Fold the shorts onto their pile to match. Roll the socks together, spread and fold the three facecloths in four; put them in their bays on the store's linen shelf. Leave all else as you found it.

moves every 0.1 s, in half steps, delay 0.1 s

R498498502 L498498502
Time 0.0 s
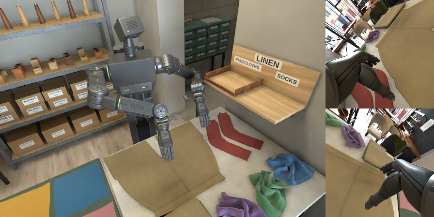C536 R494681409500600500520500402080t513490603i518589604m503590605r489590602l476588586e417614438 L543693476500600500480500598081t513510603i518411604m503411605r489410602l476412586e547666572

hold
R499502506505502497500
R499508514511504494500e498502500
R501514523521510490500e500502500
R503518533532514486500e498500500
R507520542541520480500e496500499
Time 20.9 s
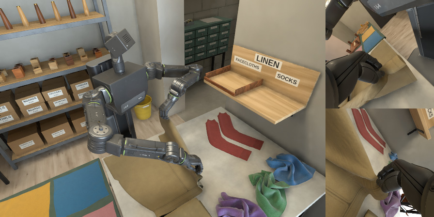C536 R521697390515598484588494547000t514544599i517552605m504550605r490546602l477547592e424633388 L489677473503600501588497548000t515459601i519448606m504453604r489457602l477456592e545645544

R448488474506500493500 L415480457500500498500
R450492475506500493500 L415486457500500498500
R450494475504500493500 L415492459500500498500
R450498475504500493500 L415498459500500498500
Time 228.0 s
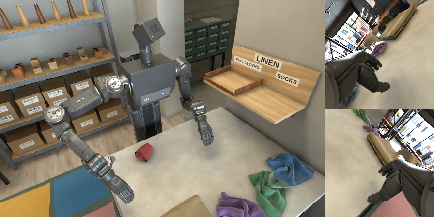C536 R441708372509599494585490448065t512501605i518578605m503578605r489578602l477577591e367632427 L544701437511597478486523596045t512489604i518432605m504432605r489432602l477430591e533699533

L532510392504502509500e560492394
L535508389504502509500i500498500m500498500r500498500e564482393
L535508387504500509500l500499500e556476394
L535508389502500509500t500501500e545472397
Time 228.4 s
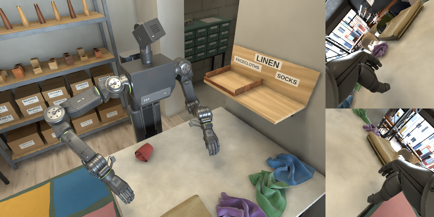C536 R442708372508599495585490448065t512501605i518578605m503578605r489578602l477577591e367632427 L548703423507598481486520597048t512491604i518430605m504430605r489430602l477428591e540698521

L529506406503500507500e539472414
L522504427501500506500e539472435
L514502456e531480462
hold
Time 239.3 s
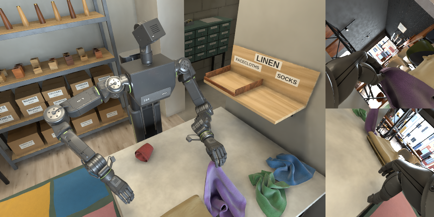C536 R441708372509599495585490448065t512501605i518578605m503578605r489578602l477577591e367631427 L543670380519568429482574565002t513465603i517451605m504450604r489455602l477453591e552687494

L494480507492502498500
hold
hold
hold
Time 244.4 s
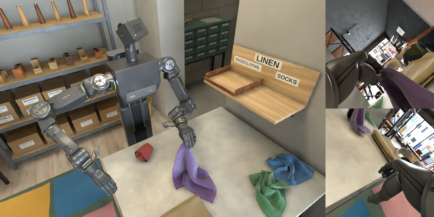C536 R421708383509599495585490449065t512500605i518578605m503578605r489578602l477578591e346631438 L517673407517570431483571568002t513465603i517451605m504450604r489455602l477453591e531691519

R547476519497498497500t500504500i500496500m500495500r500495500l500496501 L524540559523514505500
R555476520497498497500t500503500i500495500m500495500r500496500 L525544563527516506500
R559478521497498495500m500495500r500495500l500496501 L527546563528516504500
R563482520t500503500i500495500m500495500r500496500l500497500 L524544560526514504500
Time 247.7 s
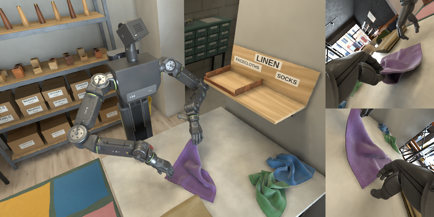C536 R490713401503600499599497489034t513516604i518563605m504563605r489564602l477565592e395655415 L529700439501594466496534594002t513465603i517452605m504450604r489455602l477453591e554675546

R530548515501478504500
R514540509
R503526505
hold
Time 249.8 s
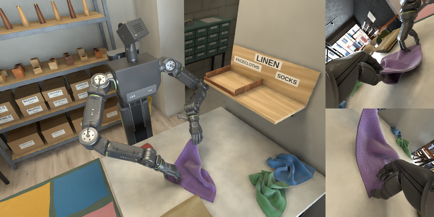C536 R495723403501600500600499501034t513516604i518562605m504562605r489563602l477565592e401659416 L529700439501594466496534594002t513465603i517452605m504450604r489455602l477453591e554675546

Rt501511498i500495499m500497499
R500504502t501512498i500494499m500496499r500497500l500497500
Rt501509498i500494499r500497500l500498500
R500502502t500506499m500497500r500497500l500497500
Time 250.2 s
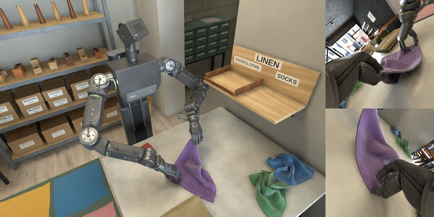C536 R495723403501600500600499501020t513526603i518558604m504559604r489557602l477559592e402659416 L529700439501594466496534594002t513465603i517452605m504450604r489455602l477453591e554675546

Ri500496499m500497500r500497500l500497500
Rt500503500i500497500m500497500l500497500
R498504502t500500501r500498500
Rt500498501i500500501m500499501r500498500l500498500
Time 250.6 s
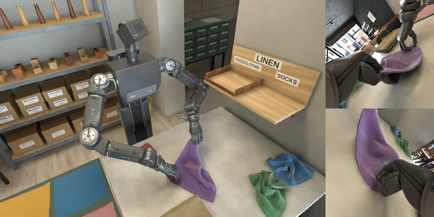C536 R495723403501600500600499501012t513530603i518554604m504556604r489553602l477555592e402659416 L529700439501594466496534594002t513465603i517452605m504450604r489455602l477453591e554675546

Rt500497501r500497500l500498500
Rt499496501m500499501l500498500
R496504501500500502500
R498504500t499496501i500501500m500500501r500502500l500502500
Rr500501500l500501500
Rt500502500i500499500r500499500l500499500
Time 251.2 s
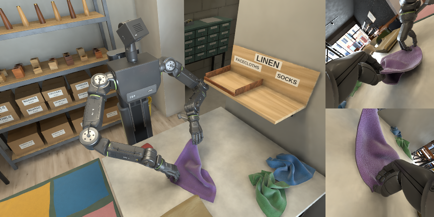C536 R495723403500600499600500501015t513527603i518554604m504555605r489552602l477554592e402659416 L529700439501594466496534594002t513465603i517452605m504450604r489455602l477453591e554675546

R498504500t501507499i500497500m500499500
Rt501509497i500496499m500498499
Rt501508498i500496499r500499500l500499500
R498504502i500496499m500498500r500499500l500498500
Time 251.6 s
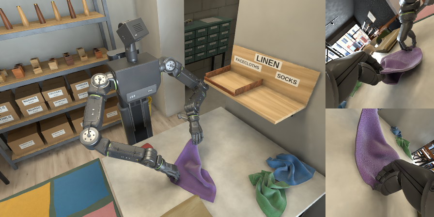C536 R496724403500600499600500501005t514534602i518551604m504553604r489550602l477552592e403659416 L529700439501594466496534594002t513465603i517452605m504450604r489455602l477453591e554675546

R500502502
Rr500499500
R500504502t500503499m500499500r500498500
R500504502t500504499i500497500m500499500l500499500
hold
R500504502
Ri499497499m500499500r500499500l500499500
R500504502t500505498
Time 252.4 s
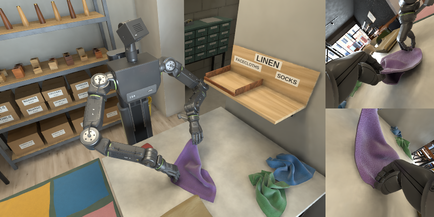C536 R496724403500600499600500501002t514534602i517549604m504550603r489547602l476549592e403659416 L529700439501594466496534594002t513465603i517452605m504450604r489455602l477453591e554675546

hold
Ri500497499
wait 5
R498494502500502498500
R498482502501504496500
R498470500500508492500
R498458500500510490500m500499500
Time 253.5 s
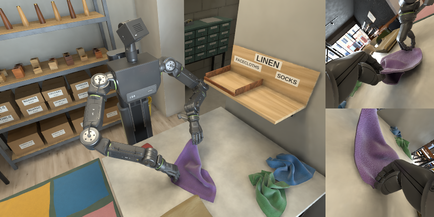C536 R496722403501600500600499500002t514535602i517549604m504550604r489547602l476549592e402659416 L529700439501594466496534594002t513465603i517452605m504450604r489455602l477453591e554675546

R496452499499512487500
R494448499499514485500
R493450496498516483500
R491452496498518483500
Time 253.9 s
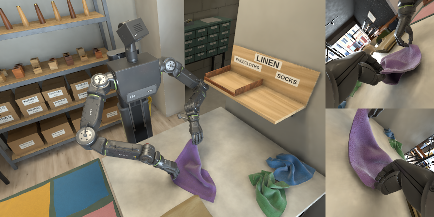C536 R496715403508600499599492493002t513535602i517549604m504550604r489547602l476549592e397658416 L529700439501594466496534594002t513465603i517452605m504450604r489455602l477453591e554675546

R491458496499516485500
R493468496501512488500
R494480499
hold
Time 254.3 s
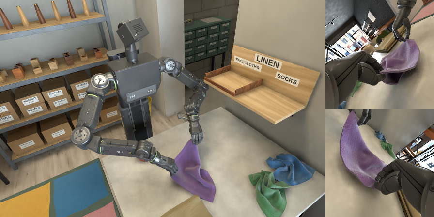C536 R495709402516599497597484485002t513535602i517549604m504550604r489547602l476549592e392658417 L529700439501594466496534594002t513465603i517452605m504450604r489455602l477453591e554675546

R498496500
hold
hold
hold
R494484499497502495500 L503488497492498498500
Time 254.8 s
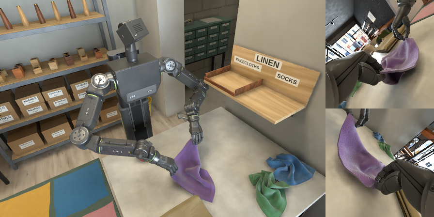C536 R495708401517599498597483484002t513535602i517549604m504550604r489547602l476549592e392657417 L529700439501594466496534594002t513465603i517452605m504450604r489455602l477453591e554675546

R491466494496506491500 L506476491484496497500
R486446489495510487500 L510458484474492496500
R483432484496512483500l500499500 L513448478466490495500
R482422482496514481500 L516440475462488496500e479520504
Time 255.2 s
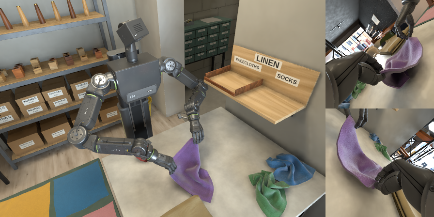C536 R494703400521598495596478481002t513535602i517549604m504550604r489547602l476549592e390657417 L530696437504591458494542590002t513465603i517452605m504450604r489455602l477453591e553676547

R484418480495514478500 L517438471460488495500e474526498
R488418479495514478500 L519436469460488495500e469530493
R491418476495514478500 L520436465460488495500
R493418474494514480500 L522434466462488494500
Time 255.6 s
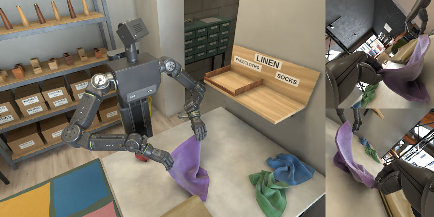C536 R492688396533594490590465474002t513535602i517549604m504550604r489547602l476548592e382654418 L534684430510578438489563577002t513465603i517452605m504450604r489455602l477453591e548681547

R497422477494514480500 L520438465464488494500
R500444484 L516454475474492496500
R500468492496506491500
hold
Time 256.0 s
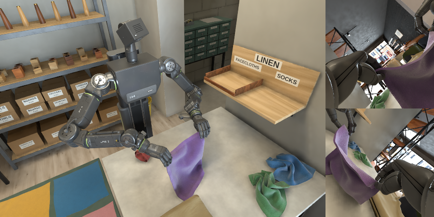C536 R492678392540590485585457469002t513535602i517549604m504550604r489547602l476548592e381653418 L537676425515567427487574566001t513465603i517452605m504450604r489455602l477453591e543685543

L500496500496498499500
hold
hold
L498498502500500500500
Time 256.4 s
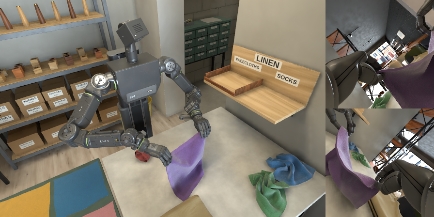C536 R492678392541590484585456469002t513535602i517549604m504550604r489547602l476548592e380653418 L537676425515566426487575565001t513465603i517452605m504450604r489455602l477453591e542686543

hold
hold
hold
hold
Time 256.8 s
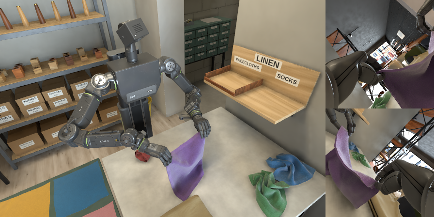C536 R492678392541590484585456469002t513535602i517549604m504550604r489547602l476548592e381653418 L537676425515566426487575565001t513465603i517452605m504450604r489455602l477453591e542686543

R499474494497504493500 L506476489496498499500
R501450484495508485500 L516454475492494498500
R503430476490512479500e498496500 L523436462486492497500
R506424471489514477500 L524430456484490497500
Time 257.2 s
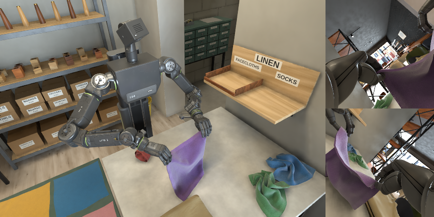C536 R492672390545587481581451467001t513536602i517549604m504550604r489547602l476548592e380653418 L539670422517563425486577562001t513465603i517452605m504450604r489455602l477453591e543686539

R509420467487516475500 L527428453484490497500
R512420466487516475500t501504499 L527426451484490497500
R514420464487518475500 L530424449485490495500
R514422464489516475500 L530426449485490495500
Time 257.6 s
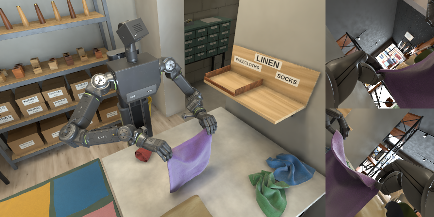C536 R494659384554579471570438465001t513536602i517549605m504550604r489547602l476548592e382654418 L544659414523557421484582554001t513465603i517451605m504450604r489455602l477453591e543686528

R515434470490514479500i500496499r500499500 L526436457487492495500
R511448476491510484500t501504499m500498500 L520448465488494497500
R507468487 L511468480
R503482495497504493500i500495499
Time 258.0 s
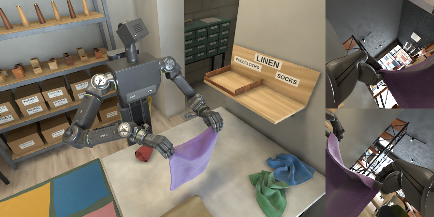C536 R497650379560572464562430463001t513536602i518550605m504550605r489546602l476548592e385656418 L548650407527551418484586549001t513465603i517451605m504450604r489455602l477453591e543684519

Rt501505498m500498499r500499500l501499500
L500496502498500500500
Ri499495498m500498499
hold
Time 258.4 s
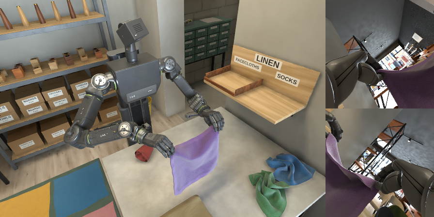C536 R497649379560571463560429463001t513536602i518549605m504549604r489545602l477547592e386657418 L548649406527550418484586548001t513465603i517451605m504450604r489455602l477453591e542684519

hold
hold
hold
hold
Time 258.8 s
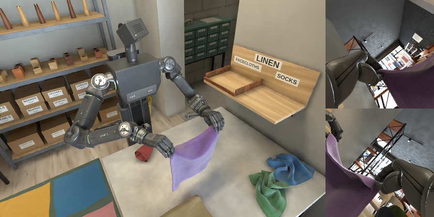C536 R497649379560571463560429463001t513536602i517549605m503549604r489545602l477547592e386657418 L548649406527550418484587548001t513465603i517451605m504450604r489455602l477453591e542684519

hold
hold
hold
hold
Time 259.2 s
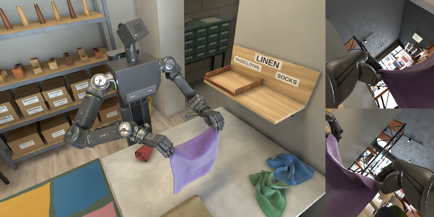C536 R497649379560571463560429463001t513536602i517549605m503549604r489545602l477547592e386657418 L548649406527550418484586548001t513465603i517451605m504450604r489455602l477453591e542684519

hold
hold
hold
hold
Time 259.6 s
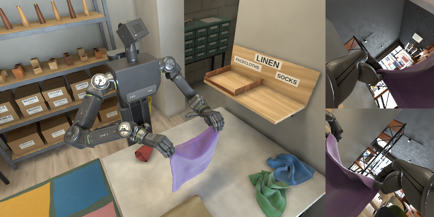C536 R497649379560571463560429463001t513536602i517549605m503549604r489545602l477547592e386657418 L548649406527550418484586548001t513465603i517451605m504450604r489455602l477453591e542684519

hold
hold
hold
hold
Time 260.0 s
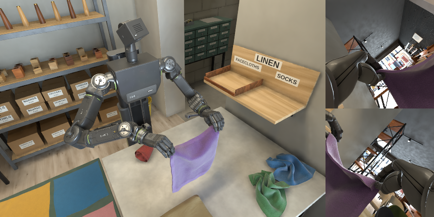C536 R497649379560571463560429463001t513536602i517549605m503549604r489545602l477547592e386657418 L548649406527550418484586548001t513465603i517451605m504450604r489455602l477453591e542684519

hold
hold
hold
hold
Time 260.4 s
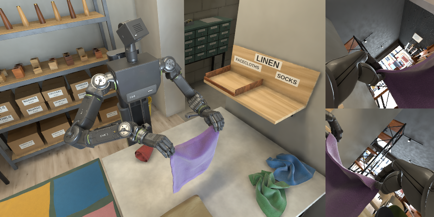C536 R497649379560571463560429463001t513536602i517549605m503549604r489545602l477547592e386657418 L548649406527550418484586548001t513465603i517451605m504450604r489455602l477453591e542684519

hold
hold
hold
hold
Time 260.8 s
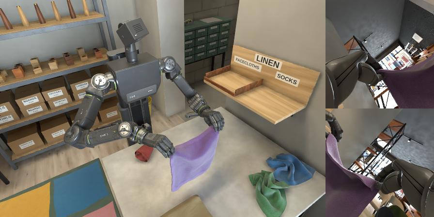C536 R497649379560571463560429463001t513536602i517549605m503549604r489545602l477547592e386657418 L548649406527550418484586548001t513465603i517451605m504450604r489455602l477453591e542684519

hold
hold
hold
hold
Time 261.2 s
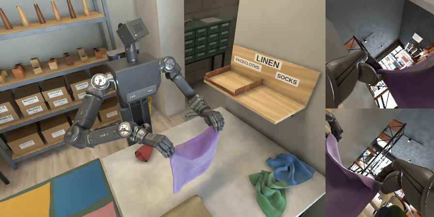C536 R497649379560571463560429463001t513536602i517549605m503549604r489545602l477547592e386657418 L548649406527550418484586548001t513465603i517451605m504450604r489455602l477453591e542684519

hold
hold
hold
hold
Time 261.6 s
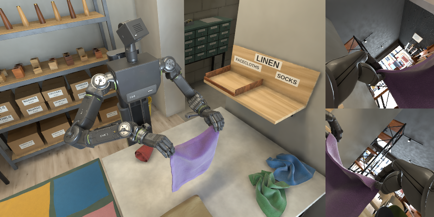C536 R497649379560571463560429463001t513536602i517549605m503549604r489545602l477547592e386657418 L548649406527550418484586548001t513465603i517451605m504450604r489455602l477453591e542684519

hold
hold
hold
hold
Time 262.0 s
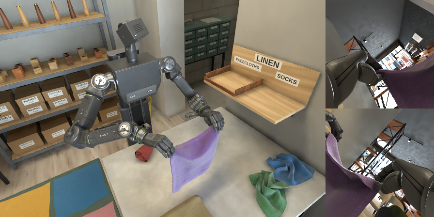C536 R497649379560571463560429463001t513536602i517549605m503549604r489545602l477547592e386657418 L548649406527550418484586548001t513465603i517451605m504450604r489455602l477453591e542684519

hold
R522500495 L523500497500494500500
R544500487 L549500490500490500500e510490490
R567502482 L575502486500482500500e508490483
R576506482 L583506483500478500500
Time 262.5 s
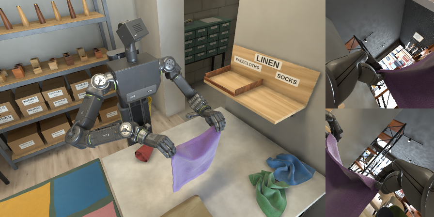C536 R501649377561571464560429463001t513536602i517549605m503549604r489545602l477547592e392657417 L552649405530550419483586547001t513465603i517451605m504450604r489455602l477453591e543683518

R565510485498500502500 L570510489500476500500
R544516493 L548516494500478500500
R520536504501500504500 L519536506502484500500
R501556515505500507500 L501558515504492501500
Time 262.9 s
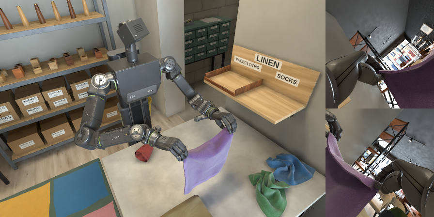C536 R511651375560571463561430464001t513536602i517549605m503549604r489545602l477547592e400659416 L563651403539551423477586545001t513465603i517451605m504450604r489455602l477453591e541685515

R491572523506500510500 L489572524506498501500
R485574530506500510500e484524515 L485576530507502504500
R482572537506500511500 L482572537509504504500
R478566544506498511500 L478568544509506504500
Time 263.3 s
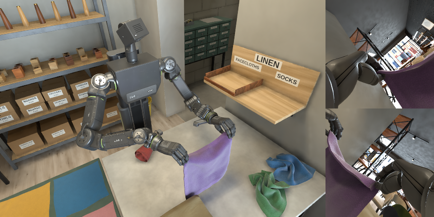C536 R510662378557575465564434461001t513536602i517549605m503549604r489545602l477547592e398663419 L562663407540553425475585547001t513465603i517452605m504450604r489455602l477453591e536689521

R475564550508498512500 L475562550509508504500
R472560555508496512500 L472560555509508504500
R469558559508496512500 L469558557509508504500
R469556559506496511500 L468558561509508504500e497502571
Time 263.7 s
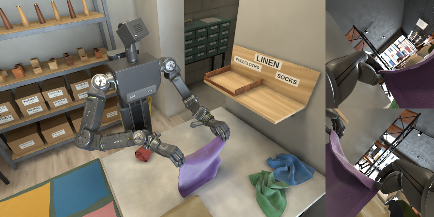C536 R506672385552579468568439460001t513536602i517549605m503549604r489545602l477547592e394666421 L559672413536557427475582552001t513465603i517452605m504450604r489455602l477453591e535691529

R469556559506498511500 L468556561511508505500
R469556559508498512500 L468556561511508506500
R469558559508496512500 L469556559511510505500
R469558557509496514500 L469558557509510504500
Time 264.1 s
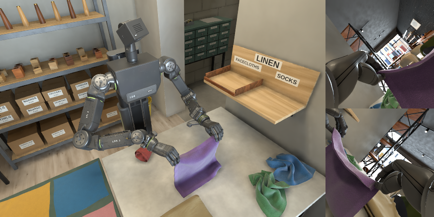C536 R501682395547584473573445459001t513536602i517549605m503549604r489545602l477547592e388670426 L553683424531563429475578558001t513465603i517452605m504451604r489455602l477453591e534691544

R471558557509494516500 L470558555509512504500
R472556555509494516500 L470558555509512504500
R471556557509494516500 L472556555509512504500
R471556557509494516500 L471556557512512503500
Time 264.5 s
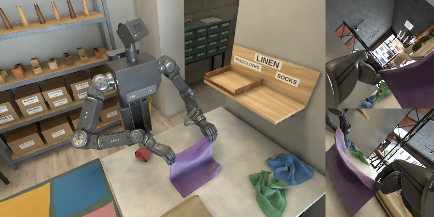C536 R496691403541588477578453459001t513536602i517549605m503549604r489545602l477547592e385671428 L549691432526567430477574563001t513465603i517452605m504451604r489455602l477453591e532690552

R471554557509496516500 L471556557512512503500
R471554557509496516500e483504511 L469556557512512503500
R471554557509494516500 L469554559509512504500
R469554557508494518500 L469554559509512504500
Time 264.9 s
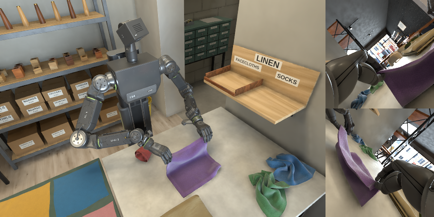C536 R492700412534592482583462459001t513535602i517549605m503549604r489545602l477547592e382673431 L544700441520571433480570569001t513465603i517452605m504451604r489455602l477453591e531688561

R469554557508494518500 L469552559507512504500
R469552559509494516500t501506498 L469550559508512502500
R469552559509494516500 L468548561508512502500
R468550561507492516500 L468548561508512502500
